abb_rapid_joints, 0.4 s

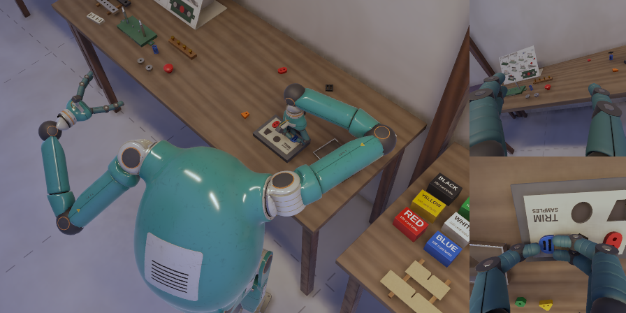R joints 108 67 -65 124 95 -93 16, 424 -142 26, -1 -1 -100, 40 92 -1, 17, tips 0 -19 131, 12 15 131, -12 15 130. L joints -21 29 89 129 133 -58 28, 262 499 221, 96 -27 -7, -27 -89 -36, 126, tips 0 75 145, 12 -74 147, -12 -74 147. Torso joints 329. Base. Camera -547 -493 1445, 48 30 -82, 41 -91 -10
T_ROB_R: MoveAbsJ [108.2,67.5,-65.0,124.3,95.4,-93.1,15.6], vmax, fine, tool0;
T_ROB_R: g_MoveTo 16.8;
T_ROB_R: Set_thumb [0.0,-19.4,130.8];
T_ROB_R: Set_index [11.5,14.5,130.8];
T_ROB_R: Set_middle [-11.5,14.6,130.3];
T_ROB_L: MoveAbsJ [-21.1,29.0,89.1,129.2,132.7,-58.2,27.9], vmax, fine, tool0;
T_ROB_L: g_MoveTo 126.1;
T_ROB_L: Set_thumb [0.0,75.2,145.4];
T_ROB_L: Set_index [11.5,-74.1,146.5];
T_ROB_L: Set_middle [-11.5,-74.1,146.5];
Set_torso [329.5];
Set_base [0.0,0.0,0.0];

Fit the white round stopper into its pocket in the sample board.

T_ROB_R: MoveAbsJ [109.4,69.2,-63.3,123.9,97.8,-94.3,13.8], vmax, fine, tool0;
T_ROB_R: g_MoveTo 29.5;
T_ROB_R: Set_thumb [0.0,-24.6,130.3];
T_ROB_R: Set_index [11.5,22.1,130.7];
T_ROB_R: Set_middle [-11.5,21.2,130.2];
Set_base [-0.1,-0.1,0.0];
